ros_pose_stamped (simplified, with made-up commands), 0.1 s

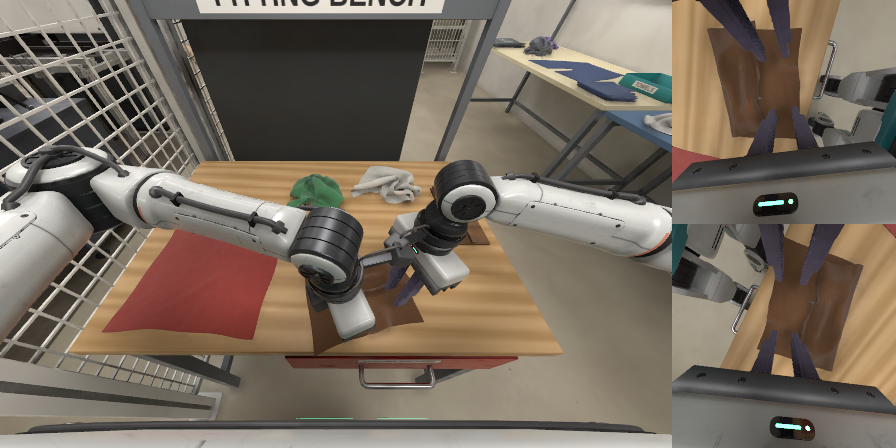R 346 -124 929, -6 13 -99, 93 36 -1, 26. L 305 -24 930, 9 -12 -99, -93 -36 -4, 28. Base. Head 0 49. Camera 148 0 1367, 66 0 -75, 0 -100 0
right_pose: {position: {x: 0.3465, y: -0.1240, z: 0.9294}, orientation: {x: -0.564, y: -0.823, z: -0.037, w: 0.062}}
right_gripper: {position: 0.0259}
left_pose: {position: {x: 0.3047, y: -0.0239, z: 0.9296}, orientation: {x: 0.821, y: -0.566, z: 0.074, w: 0.024}}
left_gripper: {position: 0.0284}
base: {forward: 0.0000, left: 0.0000, turn_left: 0.000}
head: {pan: -0.001, tilt: 0.850}

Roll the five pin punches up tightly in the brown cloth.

right_pose: {position: {x: 0.3402, y: -0.1276, z: 0.9275}, orientation: {x: -0.563, y: -0.824, z: -0.038, w: 0.058}}
left_pose: {position: {x: 0.2993, y: -0.0227, z: 0.9274}, orientation: {x: 0.822, y: -0.565, z: 0.059, w: 0.040}}
base: {forward: -0.0001, left: 0.0000, turn_left: 0.000}
head: {pan: -0.001, tilt: 0.849}
